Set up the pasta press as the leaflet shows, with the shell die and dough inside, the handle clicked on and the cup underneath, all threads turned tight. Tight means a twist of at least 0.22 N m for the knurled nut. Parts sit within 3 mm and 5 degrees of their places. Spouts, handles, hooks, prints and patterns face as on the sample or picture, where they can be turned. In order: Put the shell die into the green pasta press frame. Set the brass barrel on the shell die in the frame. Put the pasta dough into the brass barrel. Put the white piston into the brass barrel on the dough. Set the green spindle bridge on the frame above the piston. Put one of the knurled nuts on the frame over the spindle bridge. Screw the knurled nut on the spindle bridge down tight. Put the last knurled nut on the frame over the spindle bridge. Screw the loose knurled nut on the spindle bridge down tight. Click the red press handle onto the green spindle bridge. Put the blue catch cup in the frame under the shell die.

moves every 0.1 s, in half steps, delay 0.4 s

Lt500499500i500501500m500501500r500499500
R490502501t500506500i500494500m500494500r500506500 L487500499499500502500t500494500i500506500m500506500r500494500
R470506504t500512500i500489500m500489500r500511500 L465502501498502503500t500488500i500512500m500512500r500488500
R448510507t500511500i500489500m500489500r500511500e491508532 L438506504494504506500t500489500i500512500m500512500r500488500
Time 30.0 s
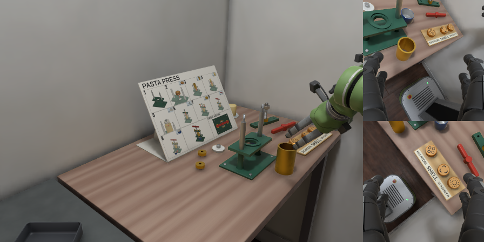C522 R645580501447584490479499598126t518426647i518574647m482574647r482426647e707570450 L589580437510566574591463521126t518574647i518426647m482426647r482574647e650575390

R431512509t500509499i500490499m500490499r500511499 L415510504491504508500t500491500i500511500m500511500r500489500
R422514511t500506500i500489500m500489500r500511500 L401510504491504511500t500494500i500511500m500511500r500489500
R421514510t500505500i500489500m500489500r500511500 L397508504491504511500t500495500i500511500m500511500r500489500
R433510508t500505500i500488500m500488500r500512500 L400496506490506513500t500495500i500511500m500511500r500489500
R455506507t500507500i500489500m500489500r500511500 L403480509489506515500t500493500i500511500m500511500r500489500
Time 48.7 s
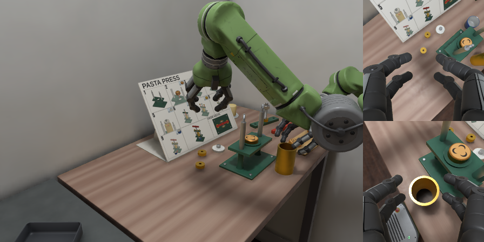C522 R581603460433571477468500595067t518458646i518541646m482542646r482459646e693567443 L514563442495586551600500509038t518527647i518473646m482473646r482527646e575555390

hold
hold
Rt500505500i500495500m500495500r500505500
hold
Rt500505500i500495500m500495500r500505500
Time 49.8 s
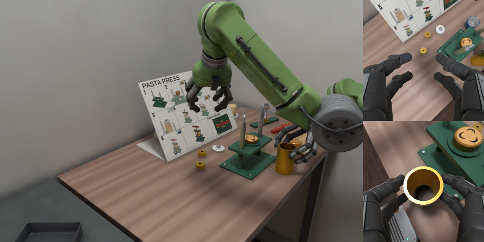C522 R581611460433571478468500595054t518465646i518535647m482535646r482465646e694568443 L513563442495586551600500509038t518527647i518473646m482473646r482527646e575555390

Rt500530490i500460484m500461485r500539485
Rt500539482i500447471m500448472r500552471
Rt500537483i500448472r500551472
R503494499r500550473
R501486498i500448472r500549474
R500472500
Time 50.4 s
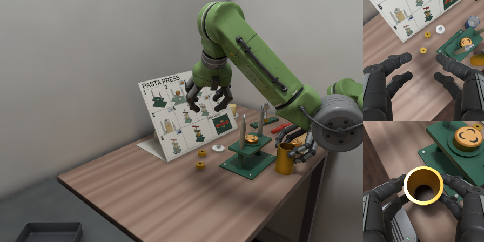C522 R581611460433571478468500595046t519469646i518532646m482530646r482470646e694568443 L513563442495586551600500509038t518527647i518473646m482473646r482527646e575555390

R500458500
R500452500 L503498499
R501452498
R504466498
R503482499
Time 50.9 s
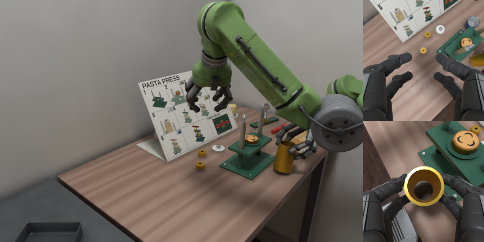C522 R581607460433571478468500595045t520471645i518532646m482529646r482472645e694567443 L513563442495586551600500509038t518527647i518473646m482473646r482527646e575555390

hold
hold
hold
R503476499
R499454497500498500500
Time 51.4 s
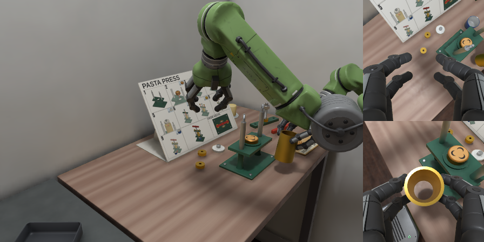C522 R581599460433571478468500595045t520471645i518532646m482529646r482472645e693566443 L513563442495586551600500509038t518527647i518473646m482473646r482527646e575555390

R487436486502492497500
R471430474504484493500
R449430480507480492500
R435434497507480492500t498535485i501447471m501452473r501547475
R433438522506482494500e390478536
R437444542506486494500e395472539
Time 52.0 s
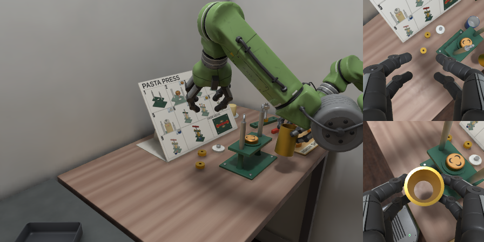C522 R580591459435572476466500594045t520471645i518532646m482529646r482472645e690564445 L513563442495586551600500509038t518527647i518473646m482473646r482527646e575555390

R447456562505488496500e405468542
R454470568502488497500
R469510554502492497500
R483546534503496499500
R495554513
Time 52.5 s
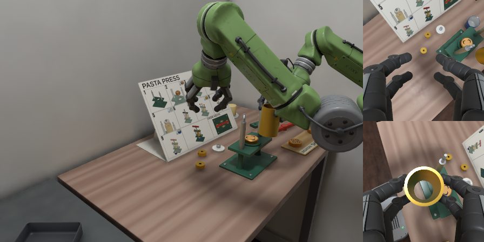C522 R563575461445578470450498587045t519471645i518532646m482529646r482473645e664559455 L513563442495586551600500509038t518527647i518473646m482473646r482527646e575555390

R503540502
R505518498
R505504498
hold
hold
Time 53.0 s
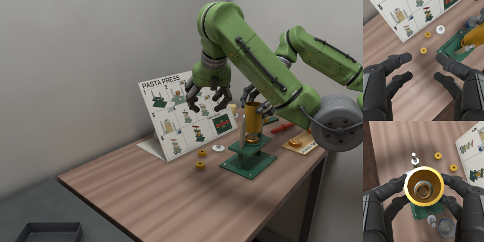C522 R555581473450580468444498583045t519471645i518532646m482529646r482473645e652556462 L513563443495586551600500509038t518527647i518473646m482473646r482527646e575555390

R503504499501500498500i501447471m501452473r501546475
R503512499i501447471m501452473r501546475
R503514499i501447471m501452473r501546475
R504514500502502501500i501447471m501452473r501546475
R505514498i501447471m501452473r501546475
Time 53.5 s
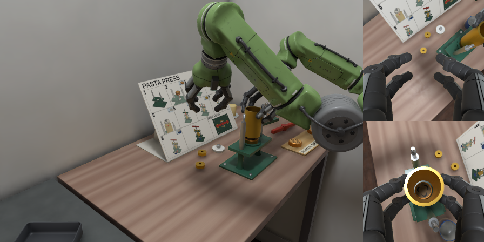C522 R555584473449580468444498583045t519471645i518532646m482529646r482473645e653558461 L513563442495586551600500509038t518527647i518473646m482473646r482527646e575555390

R505512498i501447471m501452473r501546475
R504506500i501447471m501452473r501546475
Ri501447471m501452473r501546475
Ri501447471m501452473r501546475
R503498499i501447471m501452473r501546475
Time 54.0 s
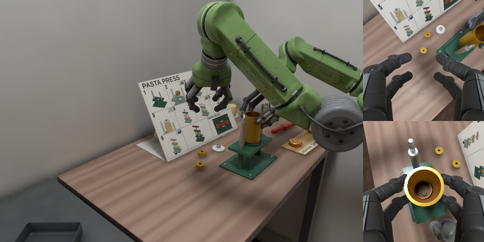C522 R555588473450581470445497583045t519471645i518532646m482529646r482473645e654559461 L513563442495586551600500509038t518527647i518473646m482473646r482527646e575555390

R503500499t499527490i501458481m501461482r501537484
Rt500510498i500484497m500485497r500514497
Rt500499500i500500501m500501500r500499500
Rt500499500i500501500m500501500
Rt500499500i500501500m500501500r500498500
Rt500498500i500501500m500501500r500498500
Rt499495500i500504499m500506500r500493500
Rt499493500i500505499m500508500r500492500
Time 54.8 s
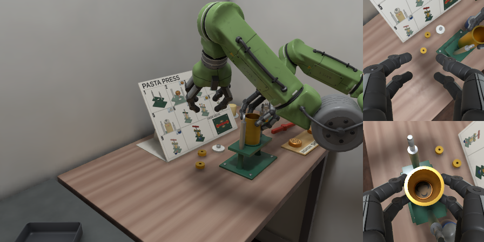C522 R555590473450581470445497583048t520470646i518533647m482530646r482472646e654560461 L513563442495586551600500509038t518527647i518473646m482473646r482527646e575555390

Rt499495500m500506500
Ri500501500r500496500
Rt500500501r500498501
hold
hold
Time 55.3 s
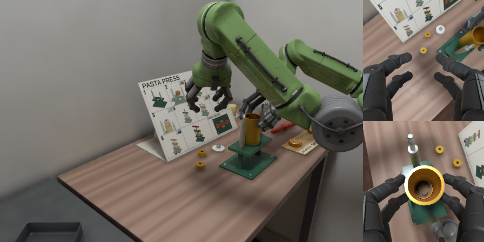C522 R555590473450581470445497583060t519463646i518539646m482537646r482464646e654560461 L513563442495586551600500509038t518527647i518473646m482473646r482527646e575555390

R503482499
R503464499
R502454501
R500450504500502500500t500503500i500497500m500497500r500503500
R497446517500508500500t500505500i500495500m500495500r500505500
R493446533499516502500t500501500i500499500m500499500r500501500
R488456553500524504500t500510498i500486498m500486498r500515498
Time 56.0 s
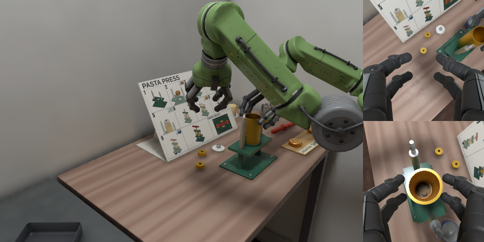C522 R555586473450581470445497583061t519462647i518539646m482538646r482461647e654558461 L513563442495586551600500509038t518527647i518473646m482473646r482527646e575555390

R485470567500532504500t500501500i500498500m500498500r500502500
R483478571500536504500t500508498i500489498m500489498r500511498
R484482573500536504500t500496501i500504501m500505501r500495501
R493492581500534504500e491506520 Le499498502
R504504590502532505500r500494501
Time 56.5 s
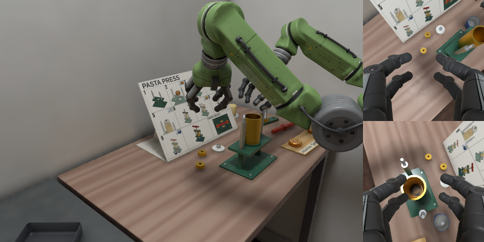C522 R553573480445580475455497589052t519466647i518534646m482534646r482466646e651553464 L513563442495586551600500509038t518527647i518473646m482473646r482527646e575555390

R515518591502528505500
R525530590500524504500m500501500
R530538588501522503500
R532538589501520503500
R532538589501520503500
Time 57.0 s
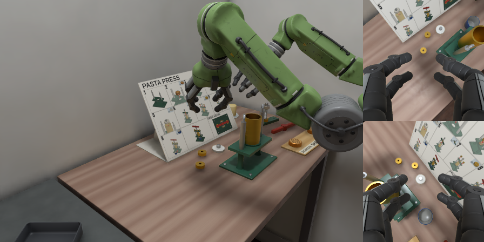C522 R550570503437578494486496599050t519466647i518532646m482533646r482467647e648553469 L513563442495586551600500509038t518527647i518473646m482473646r482527646e575555390

R530538588501520503500
R530538588502520504500
R530538588502522504500
R526538588501524503500
R519534589501524503500
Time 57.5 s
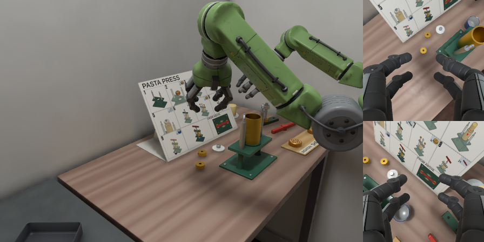C522 R557580528435576507507497600051t519466647i518533646m482534646r482467647e652556474 L513563442495586551600500509038t518527647i518473646m482473646r482527646e575555390

R503526584501528503500
R484520576502534504500
R470514568502536505500
R464510563502536505500
R465510558502536505500
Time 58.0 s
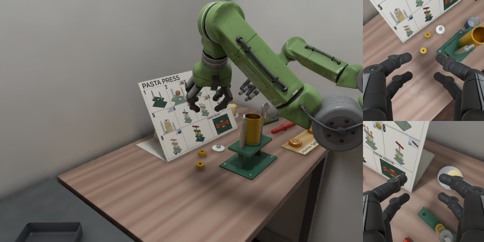C522 R564590554436574520527498596051t519466647i518533646m482534646r482467647e652557482 L514563442495586551600500509038t518527647i518473646m482473646r482527646e575555390

R466512552502534504500
R478518536501524503500
R487522518501512503500
R494516506502506501500
hold
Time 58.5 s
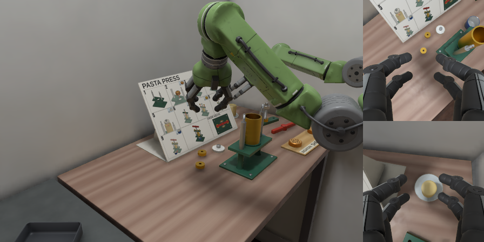C522 R557595574443572540556500583051t519466647i518533646m482534646r482467647e643552490 L513563442495586551600500509038t518527647i518473646m482473646r482527646e575555390

hold
hold
hold
R501498498
hold
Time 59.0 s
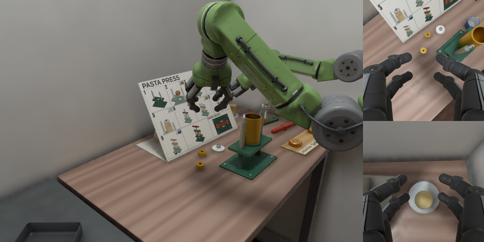C522 R553600580447571547566500575051t519466647i518533646m482534646r482467647e638549494 L513563443495586551600500509038t518527647i518473646m482473646r482527646e575555390

R499498497
hold
hold
hold
R505516498
R507532499
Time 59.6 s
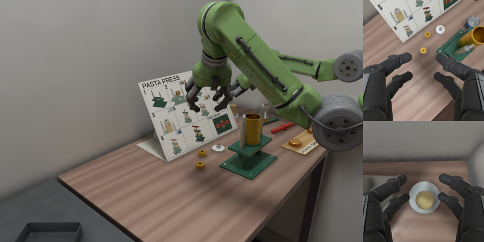C522 R553600580447571547566500575051t519466647i518533646m482534646r482467647e638549493 L513563442495586551600500509038t518527647i518473646m482473646r482527646e575555390

R507538499
R503534499
R501528498
R502522497
hold
R503500499
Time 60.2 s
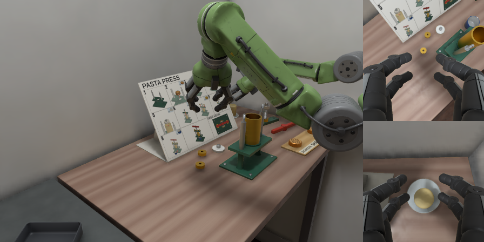C522 R554606580447571547566500575051t519466647i518533646m482534646r482467647e638550494 L513563442495586551600500509038t518527647i518473646m482473646r482527646e575555390

hold
hold
Rt500503500i500497500m500497500r500503500
Rt500506500i500495500m500495500r500505500
Rr500505500
Rt500506500i500495500m500495500r500505500
